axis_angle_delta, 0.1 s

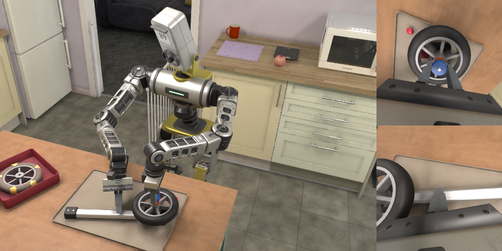R 643 25 46, 55 35 -76, 54 -84 0, 0. L 584 150 119, 0 0 -100, 97 23 0, 34. Base. Camera 1440 645 1118, -76 -33 -56, -42 91 4

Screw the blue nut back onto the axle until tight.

right position: -0.1 0.0 -1.0; rotation: -0.42 0.91 -0.02 1.3
left position: 0.0 0.0 -0.5; rotation: 0.04 0.03 -1.00 0.5; gripper: 0.0
base: 0.0 0.0 0.0
